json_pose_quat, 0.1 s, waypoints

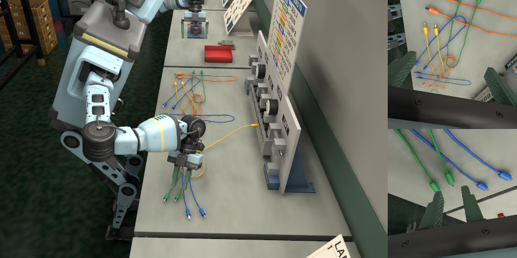R 364 -541 57, -19 -46 -87, 92 -39 0, 29. L 411 340 239, 0 -35 -94, 100 1 -1, 110. Base. Camera 395 -1349 912, 1 80 -60, 100 0 2
{"right": {"position": [0.364, -0.541, 0.057], "rotation": [0.142, 0.806, 0.533, -0.213], "gripper": 0.029}, "left": {"position": [0.411, 0.340, 0.239], "rotation": [0.122, 0.692, 0.700, -0.125], "gripper": 0.110}, "base": [0.000, 0.000, 0.000]}

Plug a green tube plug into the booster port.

{"right": {"position": [0.362, -0.542, 0.052], "rotation": [0.143, 0.803, 0.538, -0.212], "gripper": 0.028}, "left": {"rotation": [0.124, 0.692, 0.700, -0.126]}}
